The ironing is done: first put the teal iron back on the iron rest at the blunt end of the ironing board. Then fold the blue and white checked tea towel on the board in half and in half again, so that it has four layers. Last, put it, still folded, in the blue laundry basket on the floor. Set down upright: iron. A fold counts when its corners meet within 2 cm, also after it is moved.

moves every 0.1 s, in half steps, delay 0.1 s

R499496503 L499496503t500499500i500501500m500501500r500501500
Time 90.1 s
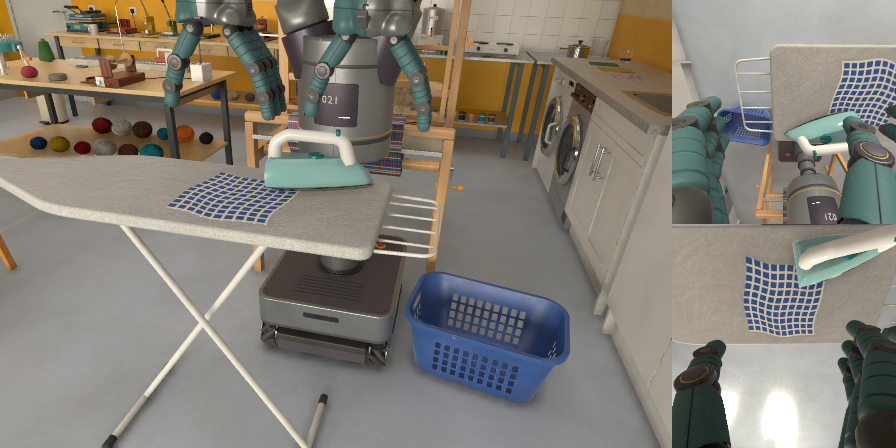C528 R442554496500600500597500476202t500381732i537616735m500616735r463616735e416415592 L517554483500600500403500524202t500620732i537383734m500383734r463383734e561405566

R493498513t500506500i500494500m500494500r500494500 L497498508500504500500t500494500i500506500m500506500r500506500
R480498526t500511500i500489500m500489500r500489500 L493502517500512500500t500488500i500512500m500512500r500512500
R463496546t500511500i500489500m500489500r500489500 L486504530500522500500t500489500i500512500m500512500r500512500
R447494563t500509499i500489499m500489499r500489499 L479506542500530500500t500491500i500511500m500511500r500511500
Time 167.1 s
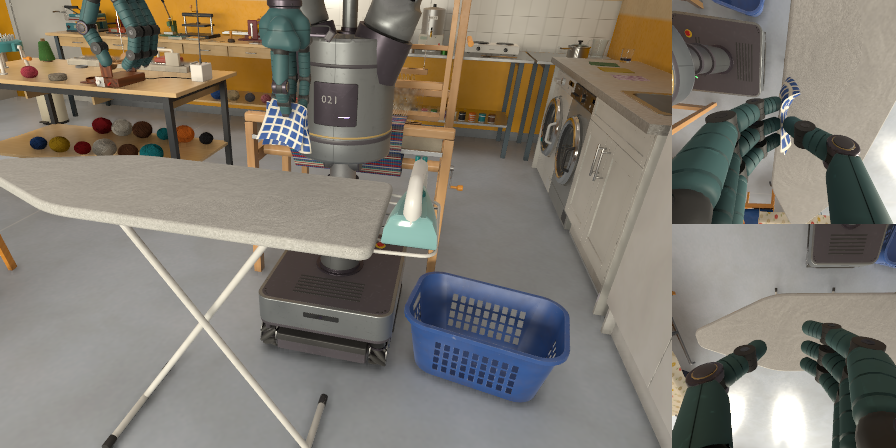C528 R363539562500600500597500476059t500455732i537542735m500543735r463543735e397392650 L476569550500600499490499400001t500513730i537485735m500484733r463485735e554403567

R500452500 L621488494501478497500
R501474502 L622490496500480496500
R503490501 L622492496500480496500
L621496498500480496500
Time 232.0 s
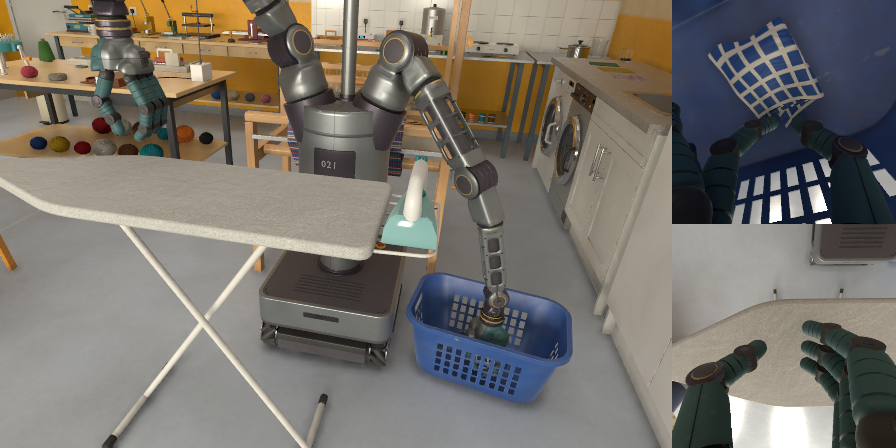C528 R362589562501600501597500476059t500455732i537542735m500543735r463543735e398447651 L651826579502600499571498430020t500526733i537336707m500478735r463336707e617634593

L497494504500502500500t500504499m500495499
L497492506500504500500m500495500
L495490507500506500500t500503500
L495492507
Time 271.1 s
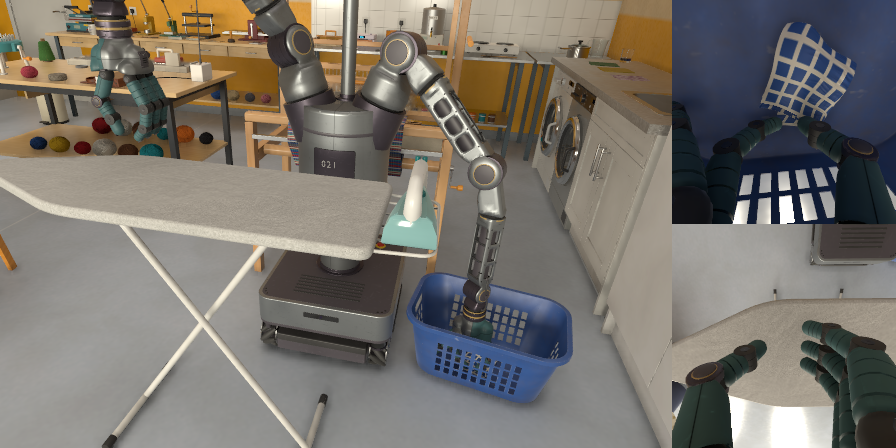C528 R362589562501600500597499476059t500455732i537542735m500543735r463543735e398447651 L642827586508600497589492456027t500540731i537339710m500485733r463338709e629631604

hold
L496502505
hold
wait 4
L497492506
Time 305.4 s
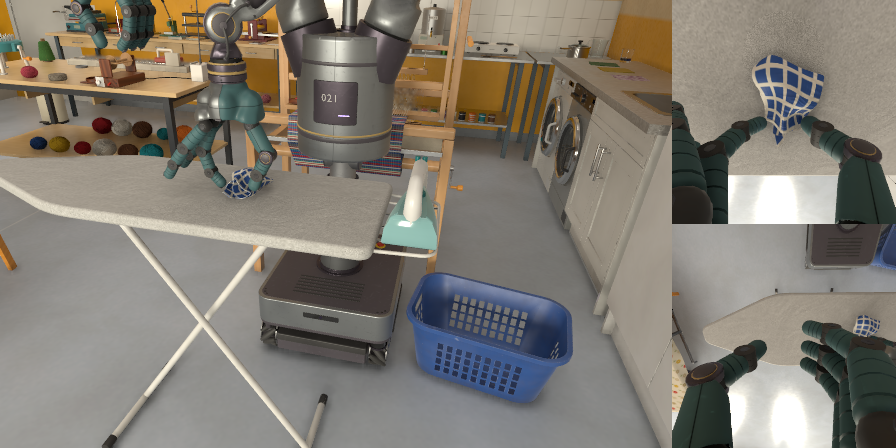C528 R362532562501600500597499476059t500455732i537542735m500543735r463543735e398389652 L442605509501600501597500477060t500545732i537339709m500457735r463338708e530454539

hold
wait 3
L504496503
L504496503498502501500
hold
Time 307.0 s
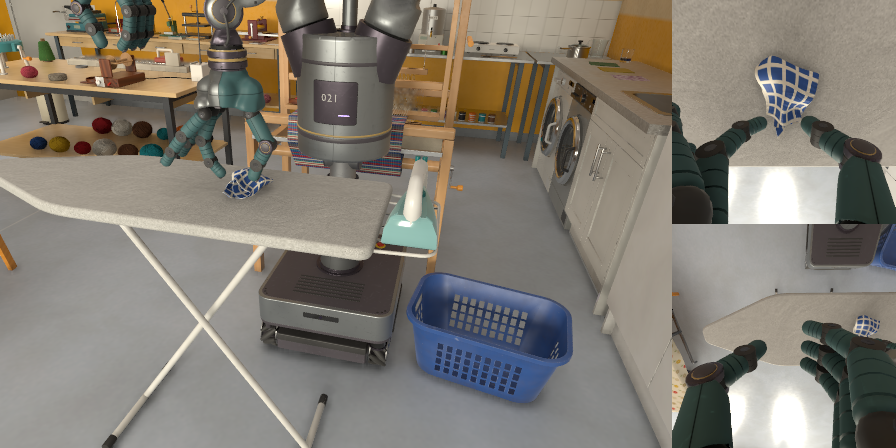C528 R362532562501600500597499476059t500455732i537542735m500543735r463543735e398389652 L442596509500600500597500476058t500545732i537336707m500458735r463336707e532448541

hold
hold
L503496501
L499496494
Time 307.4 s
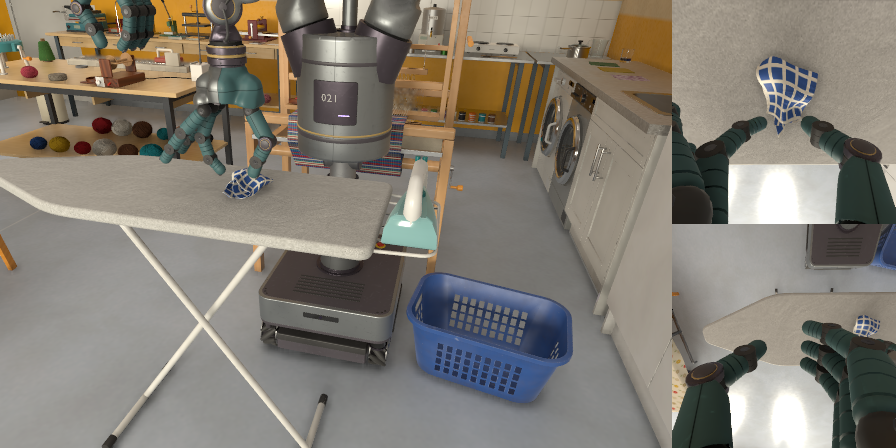C528 R362532562501600501597499476059t500455732i537542735m500543735r463543735e398389652 L442596509500600500597500476058t500545732i537336707m500458735r463336707e531449540

L493496481
L486496469
L483496462
L483496464
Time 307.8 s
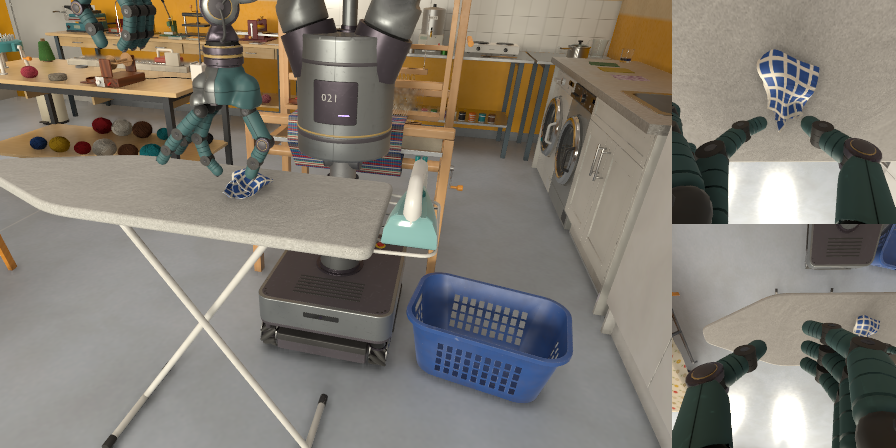C528 R362532562501600500597499476059t500455732i537542735m500543735r463543735e398389652 L440596504500600500597500476058t500545732i537336707m500458735r463336707e529452540

L486496469
L492496480
hold
hold
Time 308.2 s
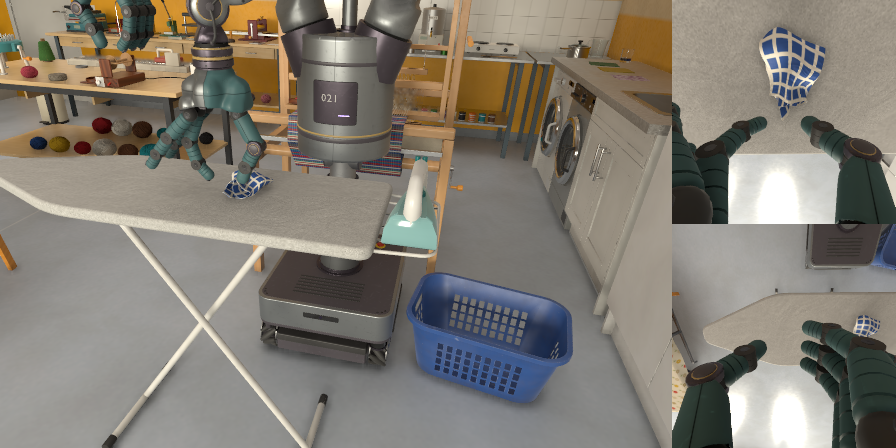C528 R362532562501600500597499476059t500455732i537542735m500543735r463543735e398389652 L438596499501600501597500476058t500545732i537336707m500458735r463336707e527455540

hold
L504510503t500495500m500505500
L503524501
L504536503t500495500m500505500e495538491
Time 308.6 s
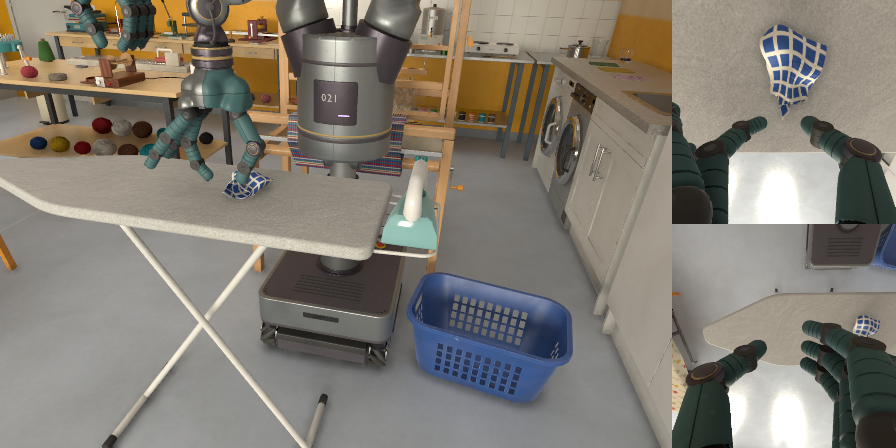C528 R362532562501600500597499476059t500455732i537542735m500543735r463543735e398389652 L437596499500600500597500476057t500544732i537336707m500459735r463336707e527455540

L503534501t500495500m500505500e494536492
L504532503t500499500m500501500
L502528504t500494498i500503503m500509497r500503503
L502516504t500498500i500499500m500502500r500499500
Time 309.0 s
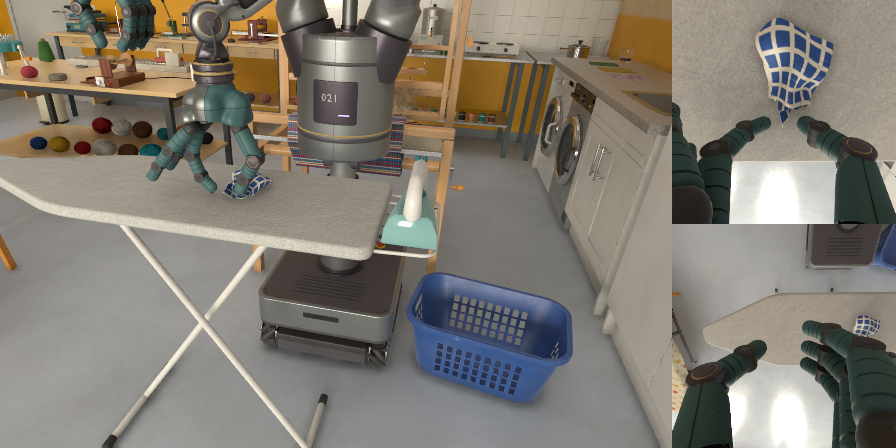C528 R362532562501600500597499476059t500455732i537542735m500543735r463543735e398389652 L437605499501600501597499476045t500538732i537336707m500465734r463336707e525462538

Lt500494499i500503502m500508498r500502502
Lt500488497i500506505m500518495r500509507
Lt500499500i500499499m500502500r500500499
Lt500504502i500494494m500492503r500496496
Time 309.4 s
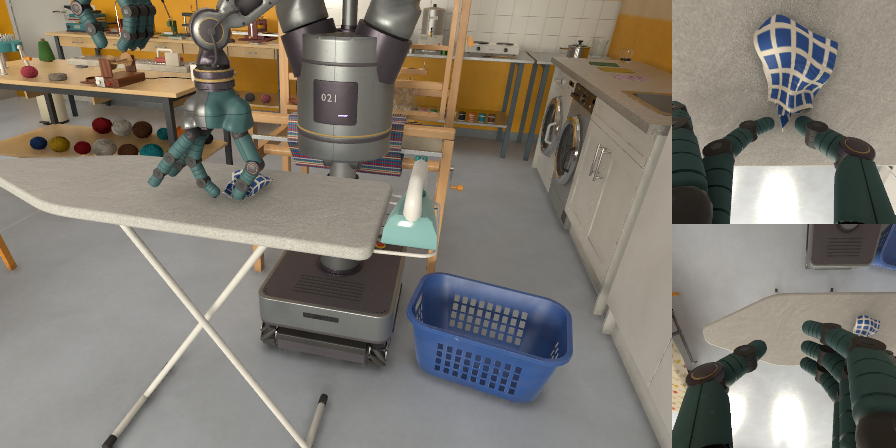C528 R362532562501600500597499476059t500455732i537542735m500543735r463543735e398389652 L437607499500600500597500476022t500529730i537345714m500479731r463342712e525462538

L503496501t500500502i500491492m500495504
Lr500497498
Lt500495500
Lt500495500m500505500
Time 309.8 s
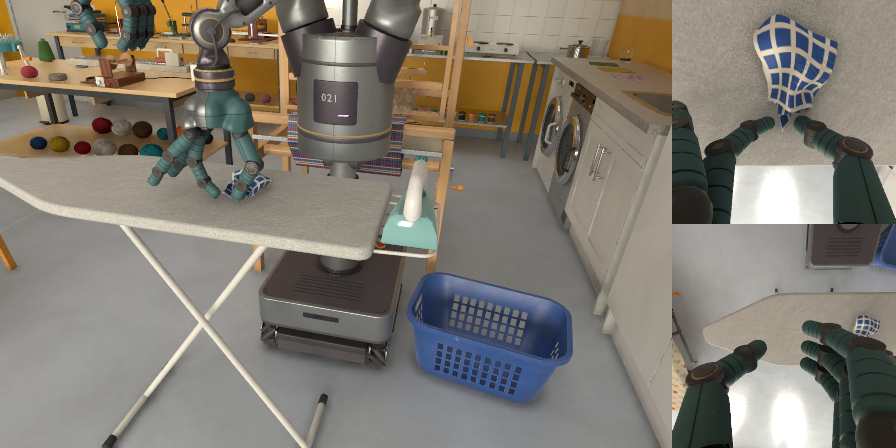C528 R362532562501600500597499476059t500455732i537542735m500543735r463543735e398389652 L437607499500600500597500476029t500530732i537340710m500473735r463335706e525462538

Lt500495500m500505500
Lt500495500m500505500
Lt500495500m500505500
Lt500495500m500505500
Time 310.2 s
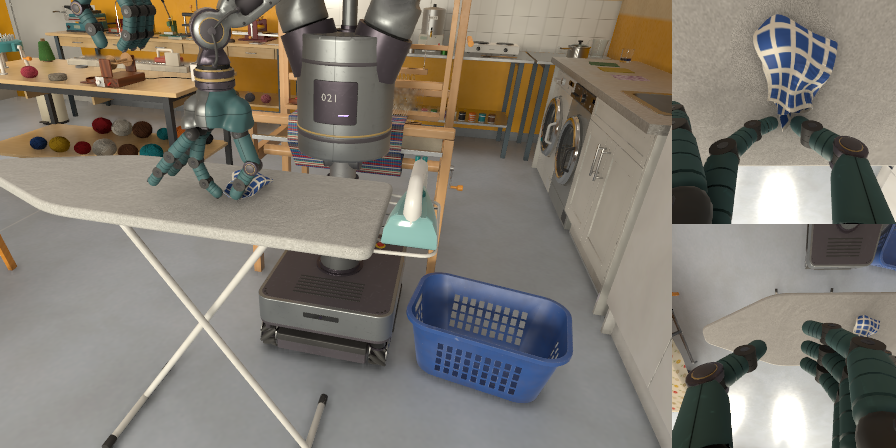C528 R362532562501600500597499476059t500455732i537542735m500543735r463543735e398389652 L437607499500600500597500476019t500525732i537339709m500478735r463336706e525462538

Lt500496500m500505500
Lt500496500m500505500
Lt500496500m500505500
Lt500496500m500505500
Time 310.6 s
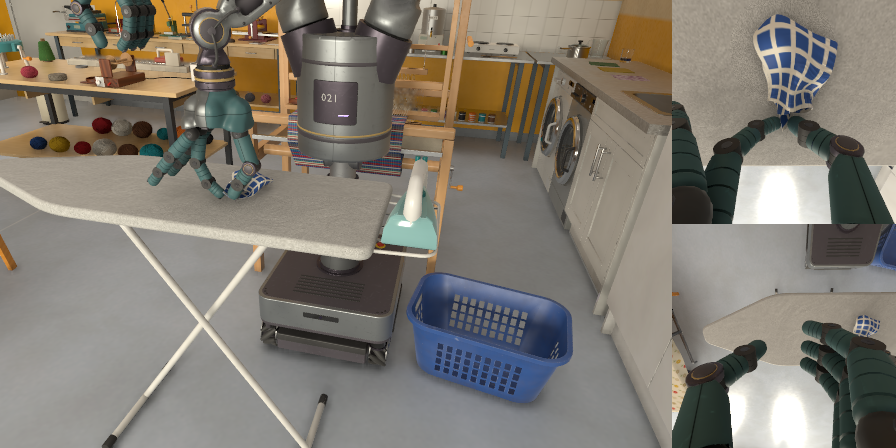C528 R362532562501600500597499476059t500455732i537542735m500543735r463543735e398389652 L437607499500600500597500476008t500520732i537339709m500484735r463336706e525462538

Lt500496500m500506500
Lt500496500m500506500
Lt500495500m500506499
Lt500494500m500507499
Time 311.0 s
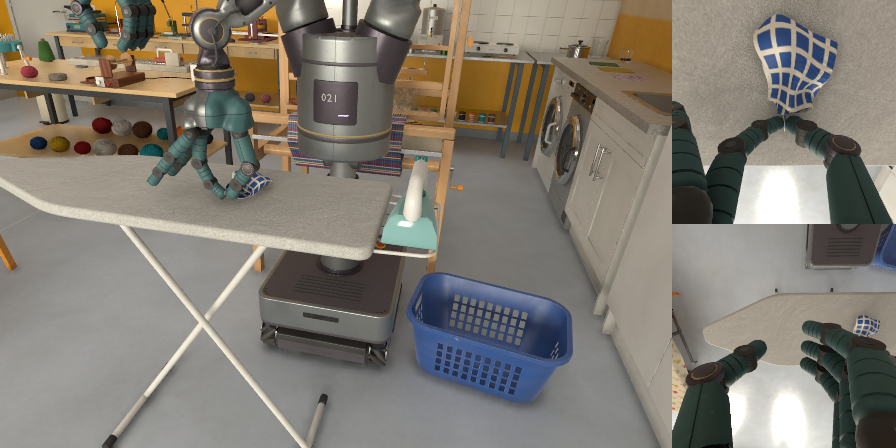C528 R362532562501600500597499476059t500455732i537542735m500543735r463543735e398389652 L437607499500600500597500476001t500517733i537339709m500489736r463336706e525462538

Lt500490496i500499499m500516493r500504503
Lt500480491i500504503m500531485r500510508
Lt500472486i500509507m500542476r500510508
Li500510508r500510508
Li500507505r500510507
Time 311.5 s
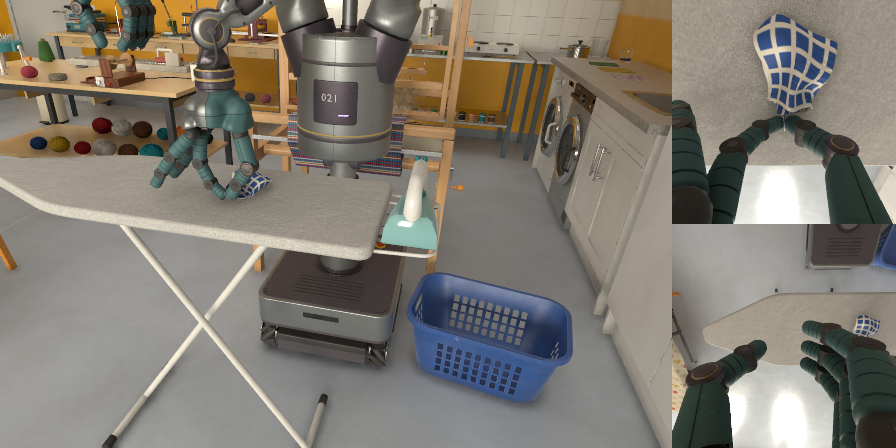C528 R362532562501600500597499476059t500455732i537542735m500543735r463543735e398389652 L437607499500600500597500476000t500516733i537350719m500489736r463345714e525462538

Li500504503r500511507
Li500503502r500511507
Lr500511507
Li500501500r500511506
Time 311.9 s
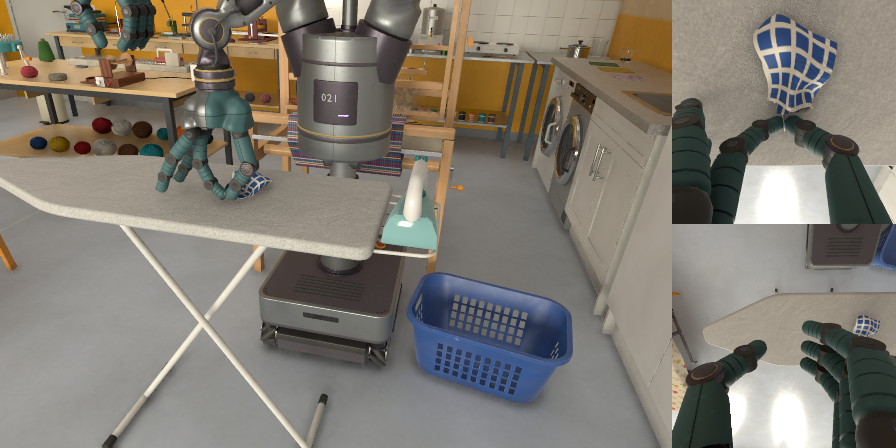C528 R362532562501600500597499476059t500455732i537542735m500543735r463543735e398389652 L437607499500600500597500476000t500516733i537357724m500489736r463357722e525462538

L503494501r500511506
L501486497i500503502r500511506
L501478493i500507504r500509504
L500472491i500506504
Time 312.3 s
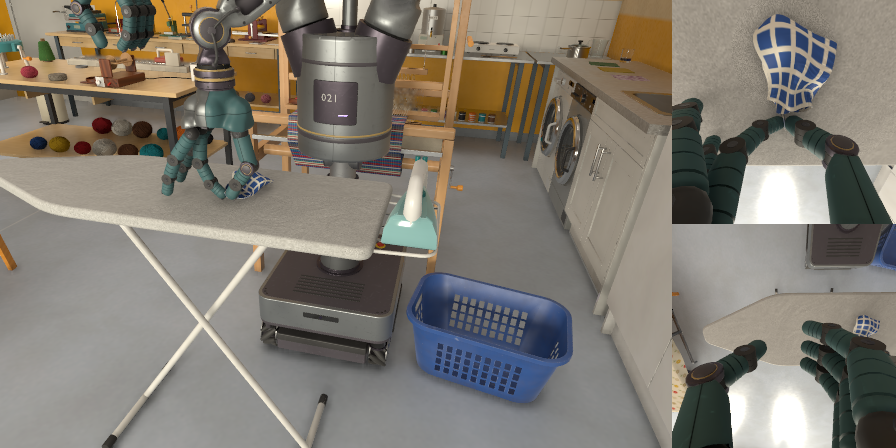C528 R362532562501600500597499476059t500455732i537542735m500543735r463543735e398389652 L437606498500600500597500476000t500516733i537359725m500489736r463372730e525461538

L501470493i500503502
L501468493i500502501
L502468495i500500499
L504460498
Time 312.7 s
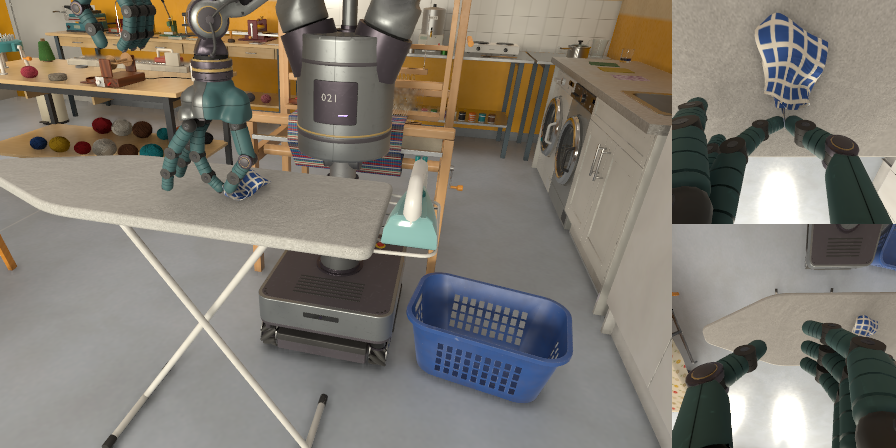C528 R362532562501600501597499476059t500455732i537542735m500543735r463543735e398389652 L437600496500600500597500476000t500516733i537365728m500489736r463376732e526458539

L505450502i500502501
L508438503i500506503
L510434506
L512434510e515476503
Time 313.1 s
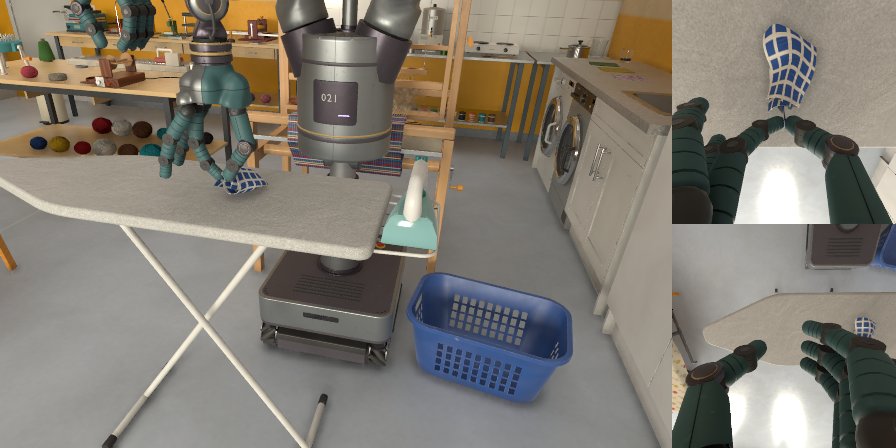C528 R362532562501600501597499476059t500455732i537542735m500543735r463543735e398389652 L438592496500600500597500476000t500516733i537367729m500489736r463376732e528453540

L513434511i500504501e515478503
L514434509e514474506
L513436511i500504501
L514434513
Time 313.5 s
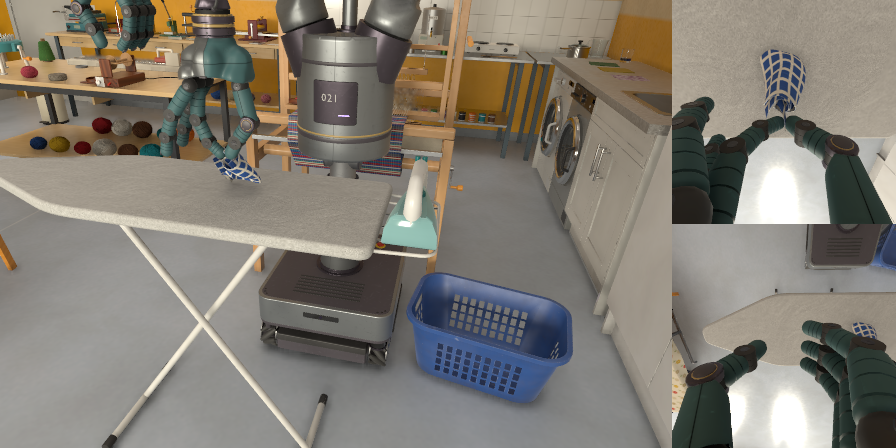C528 R362532562501600501597499476059t500455732i537542735m500543735r463543735e398389652 L439579498500600499597500476000t500516733i537374731m500489736r463376732e533445541

L516436514
L516436514
L516436514
L517436516
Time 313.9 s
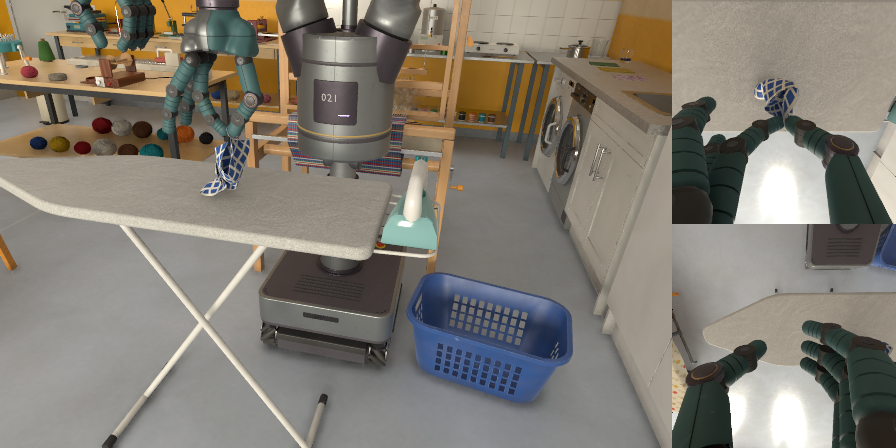C528 R362532562501600501597499476059t500455732i537542735m500543735r463543735e398389652 L442567500500600499597500476000t500516733i537376732m500489736r463376732e537437544

L516436514
L517436516
L516438514
L514444513e510488506
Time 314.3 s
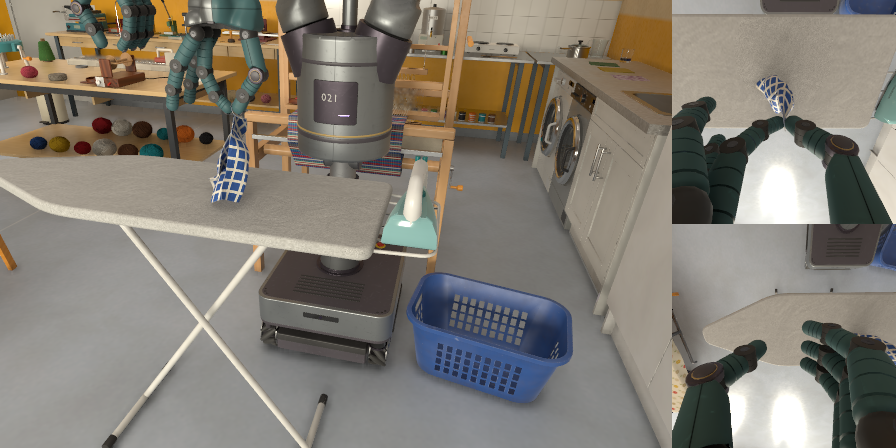C528 R362532562501600501597499476059t500455732i537542735m500543735r463543735e398389652 L445553504500600499597500476000t500516733i537376732m500489736r463376732e542427549

L512456510e508496503
L508476507e499502498
hold
hold
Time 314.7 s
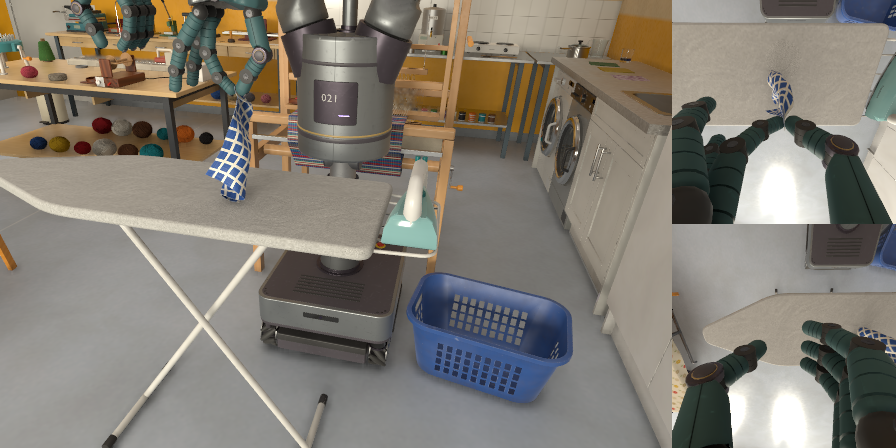C528 R362532562501600500597499476059t500455732i537542735m500543735r463543735e398389652 L447546505500600499597500476000t500516733i537376732m500489736r463376732e544425550

L504498503
hold
hold
hold
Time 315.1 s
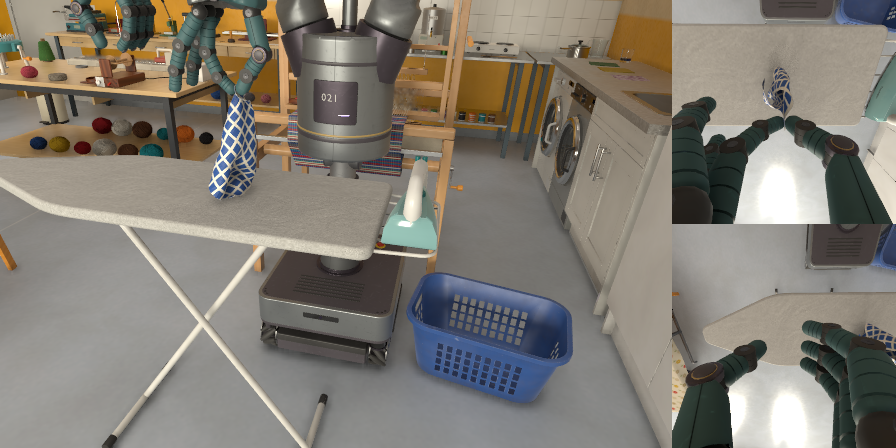C528 R362532562501600501597499476059t500455732i537542735m500543735r463543735e398389652 L447546505500600500597500476000t500516733i537376732m500489736r463376732e544425550

hold
hold
hold
hold
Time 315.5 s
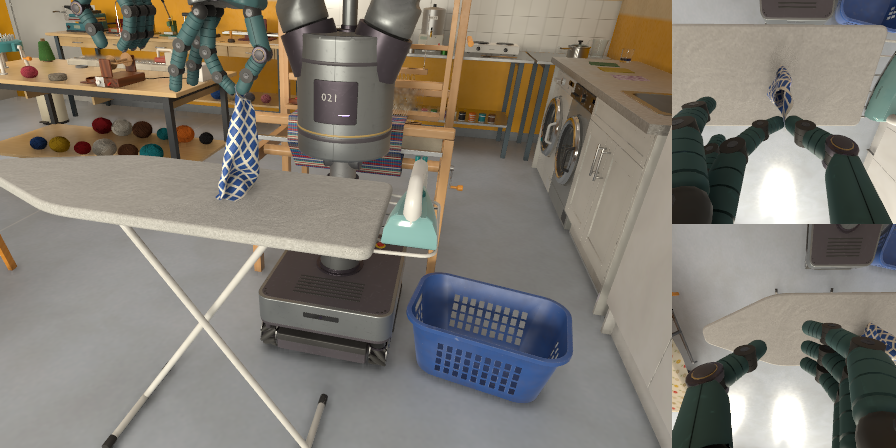C528 R362532562501600500597499476059t500455732i537542735m500543735r463543735e398389652 L447546505500600500597500476000t500516733i537376732m500489736r463376732e544425550

R507500496497492499500 L505478502
R511506490497484499500 L509460500
R516514483496474497500 L512444498
R519518477495468498500 L513444500
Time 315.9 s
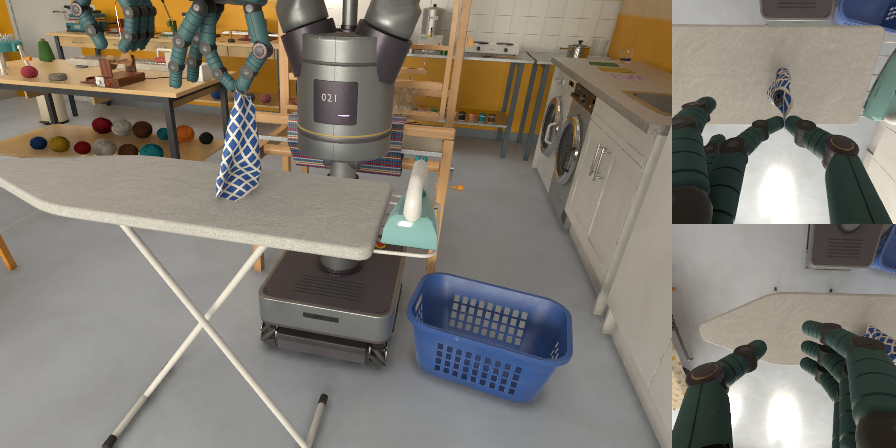C528 R363533560502600500599498483059t500455732i537542735m500543735r463543735e397390651 L447542505500600500597500476000t500516733i537376732m500489736r463376732e545422551

R519522472494464496500 L513442500
R519522472492464497500 L512442498
R519524472492464497500 L512442498
R521522471492462497500 L512444498
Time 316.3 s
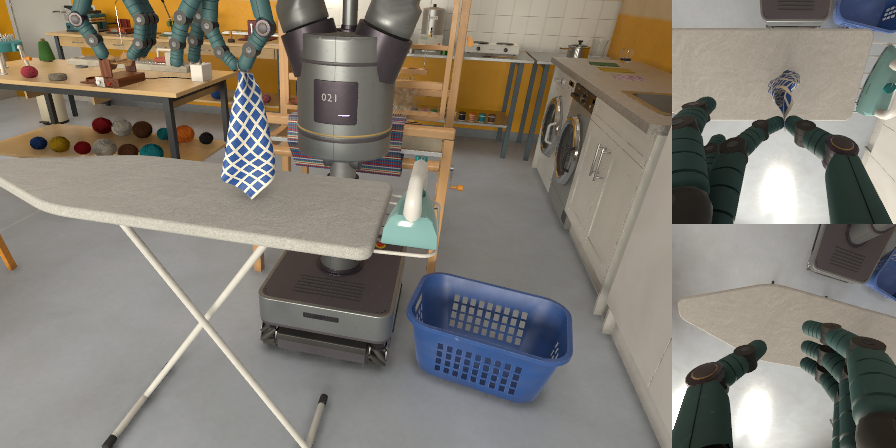C528 R366539554504600496600496508059t500455732i537542735m500543735r463543735e394393648 L450531504500600500597500476000t500516733i537376732m500489736r463376732e548417554

R524524472492462497500 L512448501
R521522471491462496500 L512458501
R521524471491464496500 L507472501
R521522471491464496500
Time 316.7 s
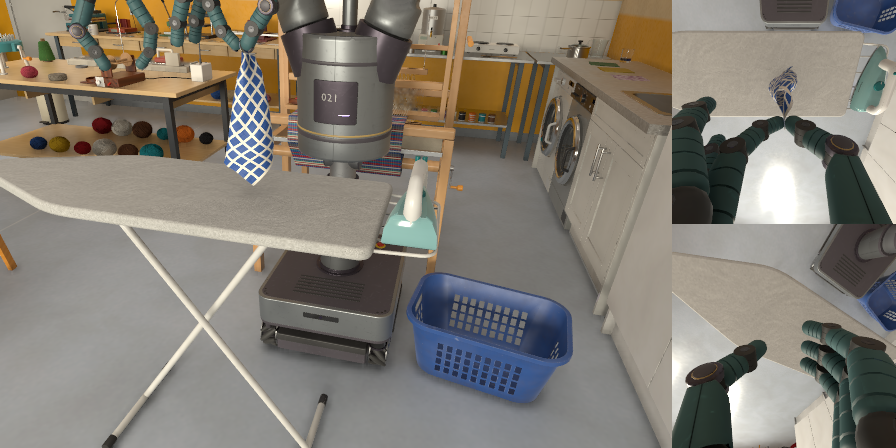C528 R370544548509599494593494535059t500455732i537542735m500543735r463543735e389398644 L451522504500600500597500476000t500516733i537376732m500489736r463376732e549414556

R521524471492462497500 L503498501
R519524472492462497500
R521522471492462497500
R521522471492464497500
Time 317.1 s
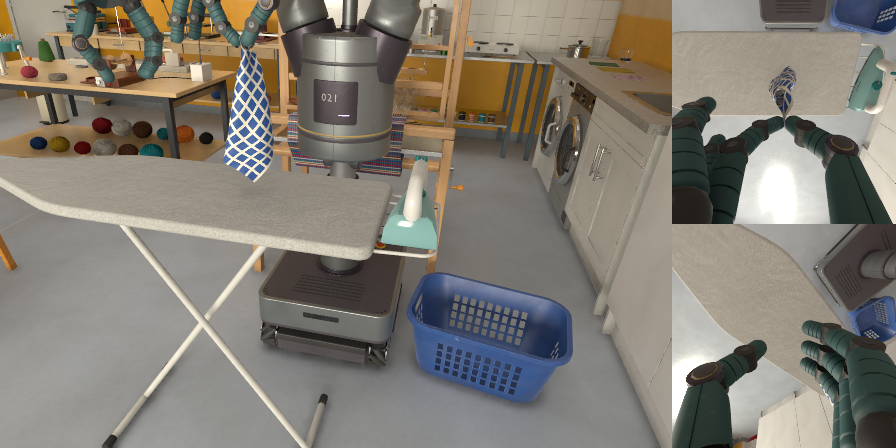C528 R374549543512599492582494556059t500455732i537542735m500543735r463543735e385402641 L451521504500600500597500476000t500516733i537376732m500489736r463376732e549414556

R521522471494464496500
R521524471493464495500
R521524471491462496500
R520524469491464496500
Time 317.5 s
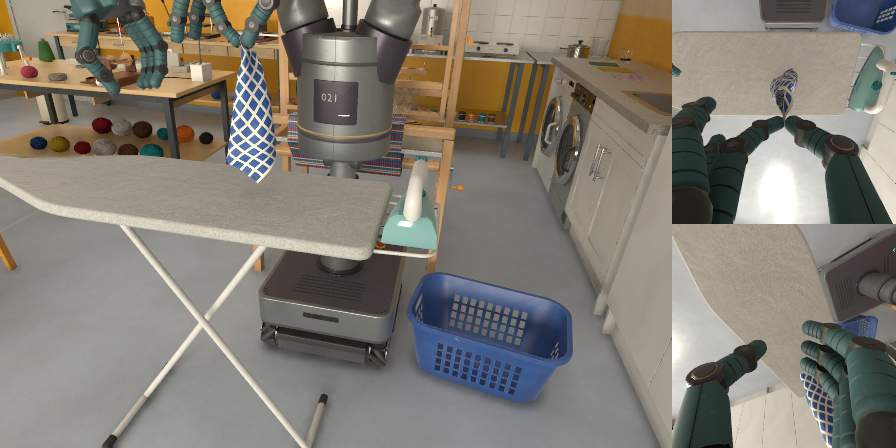C528 R378554537517598493565494576059t500455732i537542735m500543735r463543735e380409637 L451521504500600500597500476000t500516733i537376732m500489736r463376732e549414556

R521522471492464497500
R521524471492464497500e466558477
R520522474492464497500e460564483
R517520476492470497500e460564484
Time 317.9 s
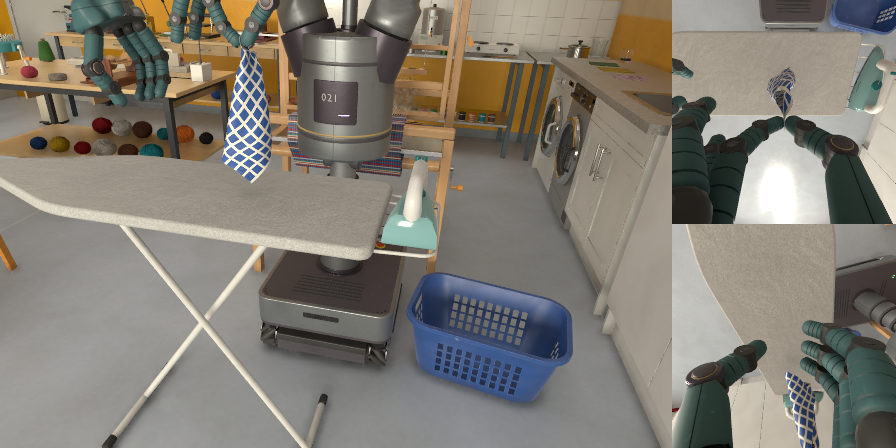C528 R382560529522597493539497592059t500455732i537542735m500543735r463543735e373421632 L451521504500600500597500476000t500516733i537376732m500489736r463376732e549414556

R515514481494476496500e463558490
R511508487495484498500e467554497
R506502495e478538500
hold
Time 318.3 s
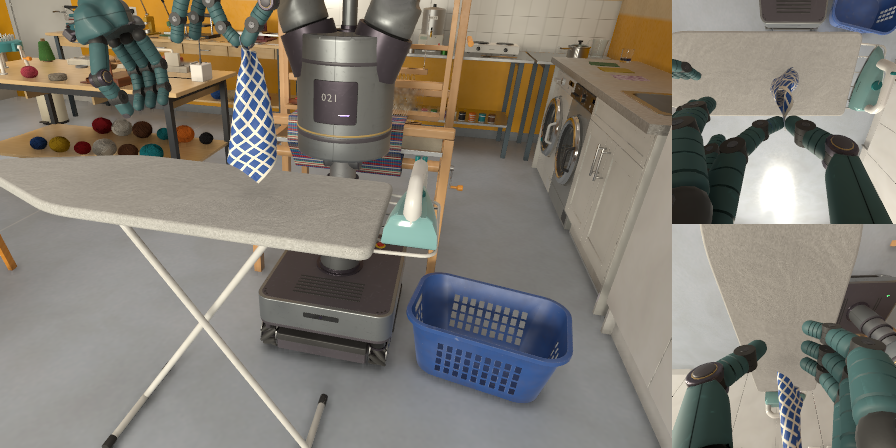C528 R384564526525597495524499597059t500455732i537542735m500543735r463543735e368429631 L451521504500600500597500476000t500516733i537376732m500489736r463376732e549414556

hold
hold
hold
hold
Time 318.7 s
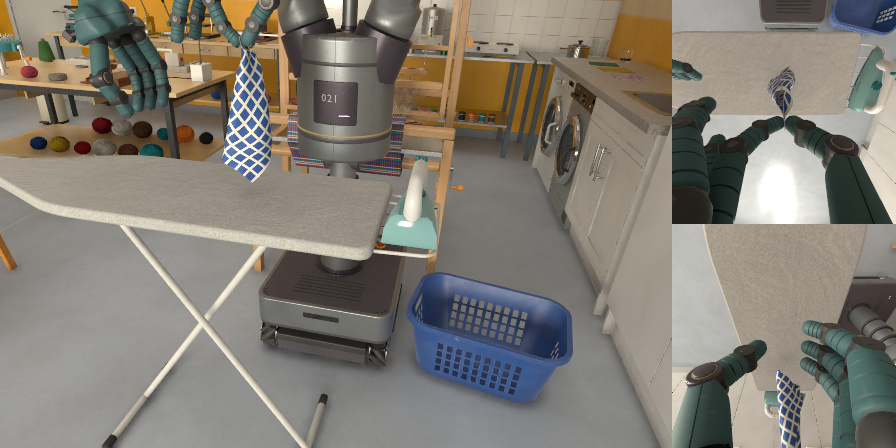C528 R384564525525597494524500597059t500455732i537542735m500543735r463543735e367430632 L451521504500600500597500476000t500516733i537376732m500489736r463376732e549414556

R504496503
R505494502
R507494501
L504496503
